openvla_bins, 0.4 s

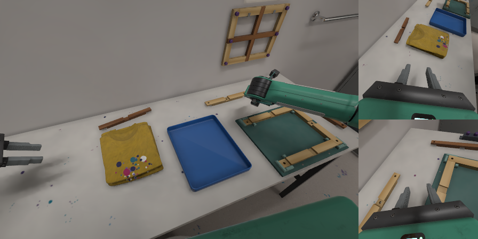R 380 -95 773, 44 7 90, 79 44 -42, 46. L -434 103 494, 61 17 78, 57 59 -57, 43. Base. Camera 572, 0 -69 -72

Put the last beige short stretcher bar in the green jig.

75 109 146 127 164 169 106 128 128 128 128 128 128 99 128 128 128
